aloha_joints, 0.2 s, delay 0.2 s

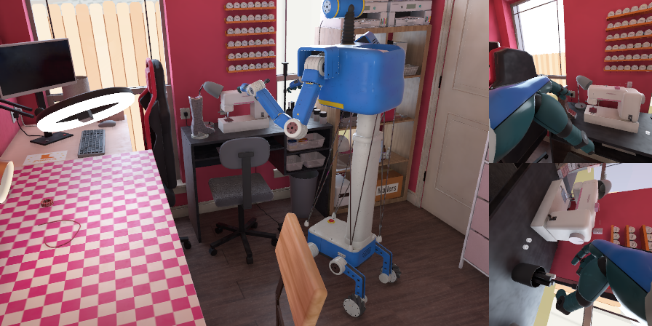R joints 56 68 -74 101 21 -51 30, 660 -330 111, 35 -57 -75, 85 53 -1, 40, tips 15 9 116, 15 84 116, 6 44 74. L joints -2 23 13 127 49 -57 27, 538 241 214, 42 -63 -65, -91 -24 -35, 96, tips 15 12 123, 21 -106 124, 4 -106 125. Torso joints 781. Base. Camera -1125 1826 736, 68 -62 -38, -68 -73 -3
[-0.037, 0.394, 0.228, 2.211, 0.860, -0.995, 0.477, 1.00, 0.015, 0.012, 0.123, 0.021, -0.106, 0.124, 0.004, -0.106, 0.125, 0.973, 1.187, -1.295, 1.761, 0.367, -0.891, 0.521, 0.41, 0.015, 0.009, 0.116, 0.015, 0.084, 0.116, 0.006, 0.044, 0.074, 0.781, 0.000, 0.000, 0.000]

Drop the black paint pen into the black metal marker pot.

[-0.034, 0.394, 0.227, 2.209, 0.858, -0.997, 0.478, 1.00, 0.015, 0.012, 0.123, 0.021, -0.106, 0.124, 0.004, -0.106, 0.125, 0.995, 1.270, -1.288, 1.908, 0.505, -0.905, 0.558, 0.41, 0.015, 0.009, 0.115, 0.015, 0.084, 0.117, 0.007, 0.044, 0.074, 0.780, 0.000, 0.000, 0.000]
